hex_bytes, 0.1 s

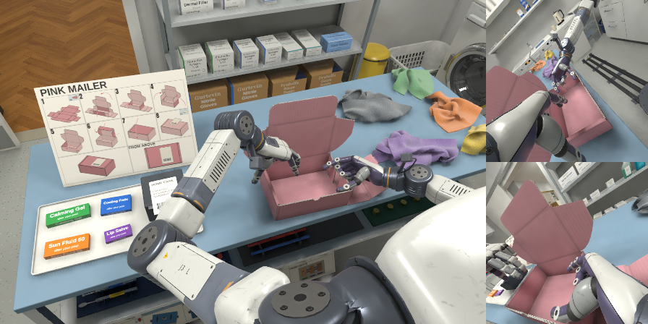R 273 763 643, -91 32 -25, -26 2 97, 51, tips 16 2 124, 15 92 126, 6 44 74, -10 40 67, -22 39 59. L 96 707 603, 3 100 1, -96 3 -29, 96, tips 15 12 123, 24 -105 124, 6 -106 125, -9 -40 65, -22 -40 58. Base. Camera 833, 1 74 68, 100 -1 0

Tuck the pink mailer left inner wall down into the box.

8008008008008008006B680080080080080080080080080080080080080080080080080080080080080000080080080080080080080080080080080080080B80680F800800800
